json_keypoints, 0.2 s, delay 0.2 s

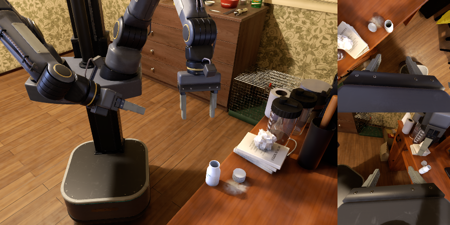R 446 211 164, -29 76 -58, 76 55 34, 82. L 486 399 162, 23 0 -97, 2 -100 0, 71. Camera 1076 260 591, -81 7 -58, 9 100 0
{"right": {"points": [480.1, 119.6, 233.7, 407.0, 182.5, 146.0, 484.4, 238.8, 181.2]}, "left": {"points": [458.3, 398.1, 278.2, 487.3, 353.0, 161.6, 485.4, 444.0, 161.5]}}

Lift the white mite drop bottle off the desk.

{"right": {"points": [469.0, 151.9, 165.0, 406.5, 255.5, 120.7, 495.7, 276.0, 142.4]}, "left": {"points": [509.9, 418.4, 234.1, 551.9, 379.4, 121.0, 549.7, 461.3, 121.6]}}
